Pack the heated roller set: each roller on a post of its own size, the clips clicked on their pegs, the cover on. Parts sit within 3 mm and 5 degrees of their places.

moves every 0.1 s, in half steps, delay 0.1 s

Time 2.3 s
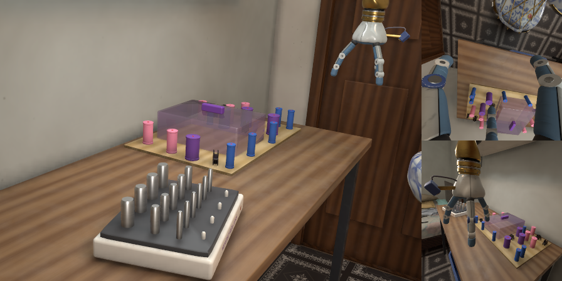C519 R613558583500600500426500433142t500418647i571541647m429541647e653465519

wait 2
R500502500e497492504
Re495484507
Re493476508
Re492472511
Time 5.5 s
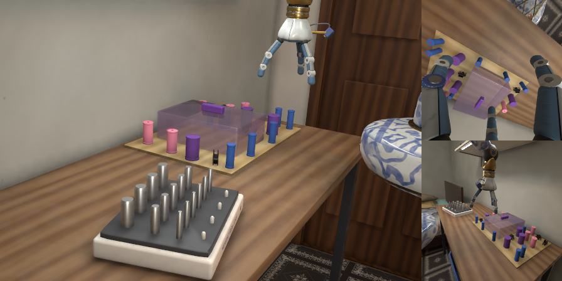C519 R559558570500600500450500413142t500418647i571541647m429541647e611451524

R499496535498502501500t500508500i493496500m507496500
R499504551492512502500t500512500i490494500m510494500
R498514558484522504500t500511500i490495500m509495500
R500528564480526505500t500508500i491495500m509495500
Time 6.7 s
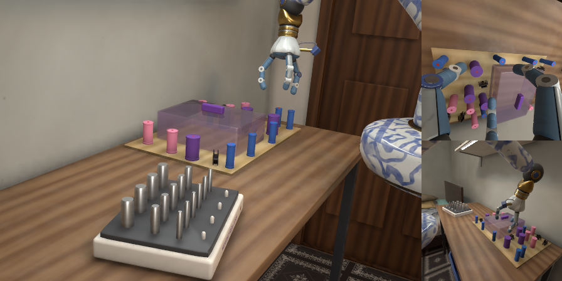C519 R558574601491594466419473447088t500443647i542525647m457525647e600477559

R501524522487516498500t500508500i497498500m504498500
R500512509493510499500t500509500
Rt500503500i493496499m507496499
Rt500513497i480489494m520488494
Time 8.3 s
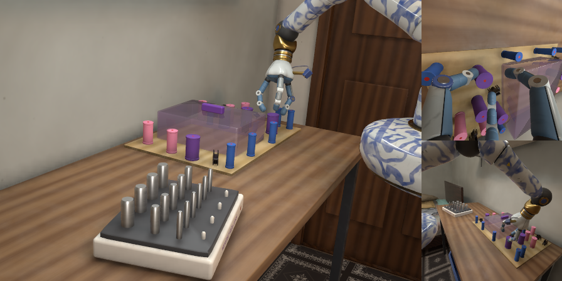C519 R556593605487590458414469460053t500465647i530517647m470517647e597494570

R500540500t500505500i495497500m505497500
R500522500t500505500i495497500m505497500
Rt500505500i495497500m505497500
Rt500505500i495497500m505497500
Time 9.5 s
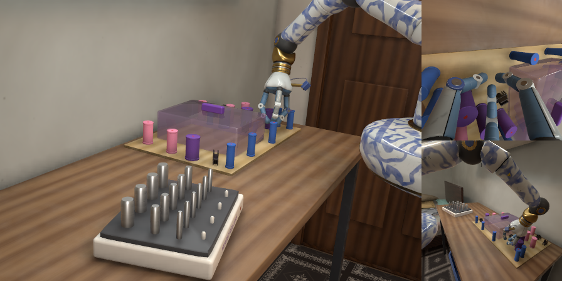C519 R556601606487590458414469460015t500483647i513507647m487508647e596499572

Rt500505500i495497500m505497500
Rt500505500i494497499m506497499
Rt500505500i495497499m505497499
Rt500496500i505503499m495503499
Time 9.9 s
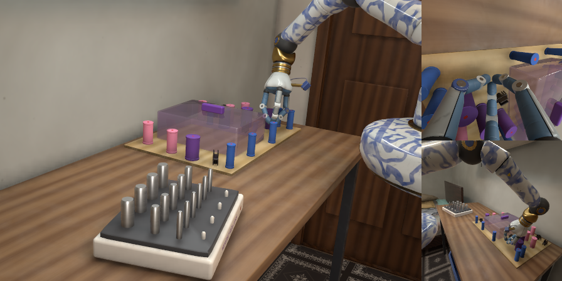C519 R556601606487590458414469460002t500489647i508504647m493504647e596499572

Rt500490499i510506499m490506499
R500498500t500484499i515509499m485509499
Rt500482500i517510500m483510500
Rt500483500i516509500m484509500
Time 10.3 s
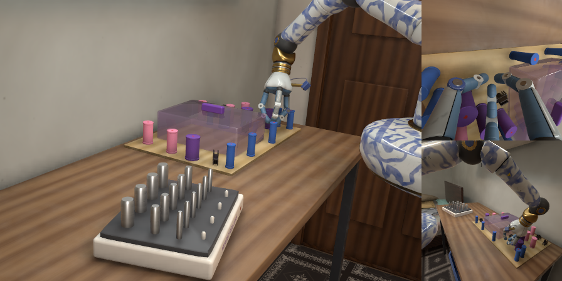C519 R556601606487590458414469460018t500482646i514508646m486508646e596499572

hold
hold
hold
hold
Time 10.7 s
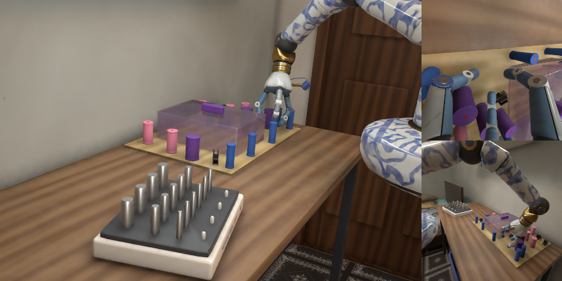C519 R556601606487590458414469460052t500465646i529517646m471517646e596499571

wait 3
R500498500
R500496500
R500490500
R500484500
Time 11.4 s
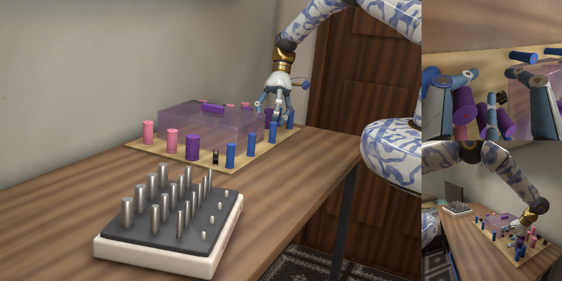C519 R556600606487590458414469460054t500465646i530517646m470517646e596498571

R502468499
R501442497
R499432498
R499456498
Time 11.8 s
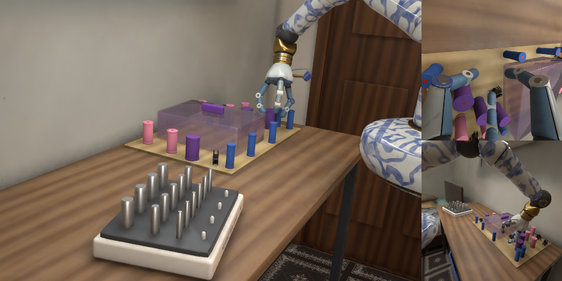C519 R556591605487590459414469460054t500465646i530517646m470517646e597494570

R500486500
hold
hold
hold
R500484509e495502498
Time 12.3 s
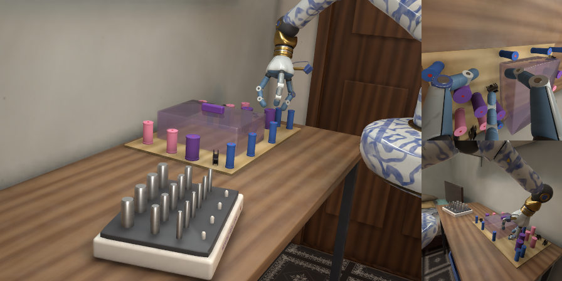C519 R556588605487590458414469460054t500465646i530517646m470517646e598491569

R501472518500502500500
R499476519502514499500
R501488518505528497500
R501494518505536497500
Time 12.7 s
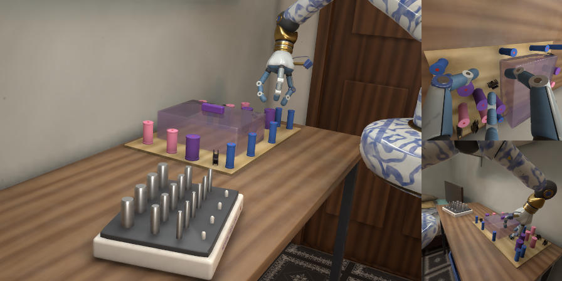C519 R556584608485590459412469464054t500465646i530517646m470517646e598491568

R501498518505540497500
R502502520503540498500
R501506518503538498500
R501506518503538501500
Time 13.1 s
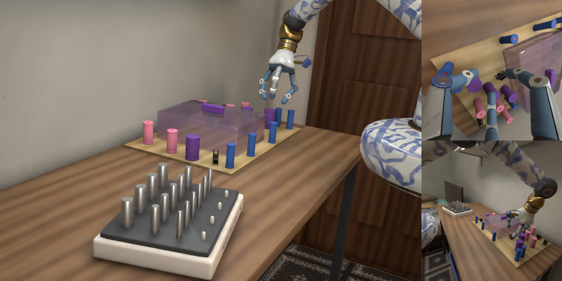C519 R556584612478592467405473488054t500465646i530517646m470517646e599487567

R501508518503538501500
R503510517501538502500
R501510518499538503500
R501510518499540503500
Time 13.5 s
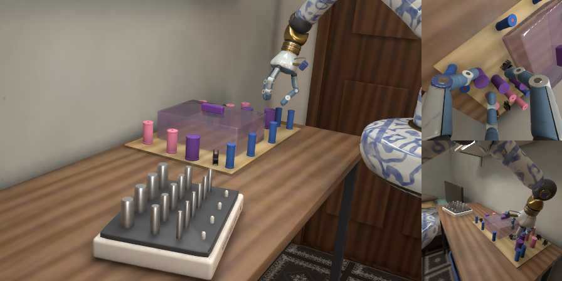C519 R556585616471592475404473511054t500465646i530517646m470517646e600485566

R502510515499540503500
R501510513498538505500
R501510511497536506500
R500510509498530505500
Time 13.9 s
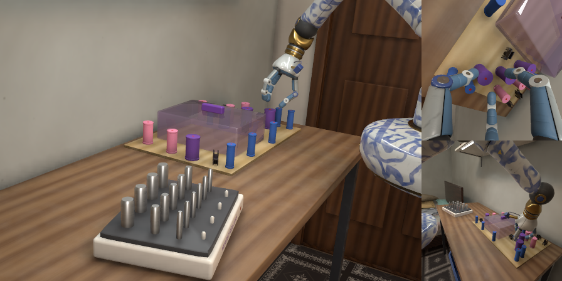C519 R556588620462591485413471541054t500465646i530517646m470517646e602484566

R501506506498522505500
R501502502499512503500
R500500500
hold
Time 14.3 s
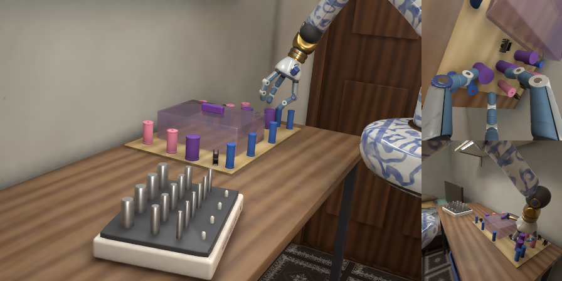C519 R556589621457590490422469555054t500465646i530517646m470517646e603483566

hold
hold
R500528500t500504500i496498500m503498500
R500554500
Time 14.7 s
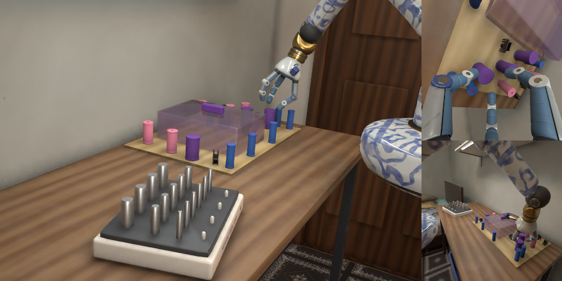C519 R556590621457590490422469555054t500465646i530517646m470517646e603483566

R501560502t500504500m503498500e489534518
R500544500t500504500i497498500m503498500
R500524500t500504500i497498500m503498500
R500508500t500504500i497498500m503498500
